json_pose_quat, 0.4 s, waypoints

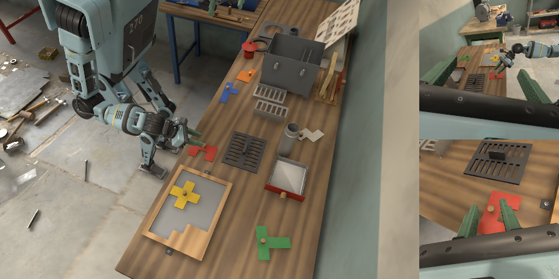R 450 -261 69, 68 40 -61, 51 -86 0, 38. L 413 96 432, 15 -96 -23, -93 -6 -37, 110. Base. Camera 728 -842 940, -22 55 -80, 93 37 0
{"right": {"position": [0.450, -0.261, 0.069], "rotation": [0.115, -0.865, -0.239, -0.426], "gripper": 0.038}, "left": {"position": [0.413, 0.096, 0.432], "rotation": [0.303, 0.487, -0.616, 0.540], "gripper": 0.110}, "base": [0.000, 0.000, 0.000]}

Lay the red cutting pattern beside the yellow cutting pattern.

{"right": {"position": [0.466, -0.249, 0.030], "rotation": [0.119, -0.865, -0.237, -0.426]}}
